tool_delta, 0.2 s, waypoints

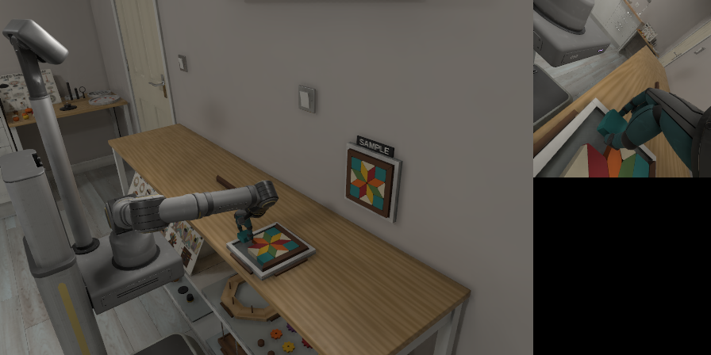R -107 712 1051, -2 100 3, -57 -3 82, 23, tips 13 13 105, 13 60 106, 6 36 55. Base. Camera 764, -2 44 90, 100 5 0

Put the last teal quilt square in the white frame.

R500500510499499500485t500507499i500494499m500500501 B500500500
